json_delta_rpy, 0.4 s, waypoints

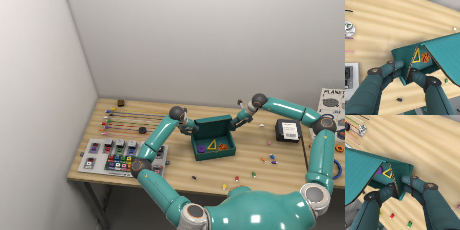R 577 -105 161, 18 34 -92, 32 -91 -27, 0, tips 0 -9 145, 12 5 145, -12 8 147. L 575 129 160, 19 -35 -92, -32 -90 28, 0, tips 0 9 145, 12 -5 146, -12 -9 147. Base. Camera -353 339 1406, 65 -8 -76, -16 -99 -3

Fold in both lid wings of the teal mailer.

{"right": {"position": {"x": -13.2, "y": 17.7, "z": -12.5}, "rotation": {"roll": 13.5, "pitch": -1.8, "yaw": -15.8}, "thumb": {"thumb_x": 0.0, "thumb_y": 12.8, "thumb_z": -5.9}, "index": {"index_x": 0.0, "index_y": -5.8, "index_z": -2.1}, "middle": {"middle_x": 0.0, "middle_y": -11.4, "middle_z": -4.9}}, "left": {"position": {"x": -12.8, "y": -18.4, "z": -10.7}, "rotation": {"roll": -13.8, "pitch": -1.7, "yaw": 15.9}, "thumb": {"thumb_x": 0.0, "thumb_y": -11.6, "thumb_z": -5.4}, "index": {"index_x": 0.0, "index_y": 4.0, "index_z": -2.1}, "middle": {"middle_x": 0.0, "middle_y": 10.6, "middle_z": -4.5}}, "base": {"forward": 0.1, "left": 0.1, "turn_left": 0.0}}
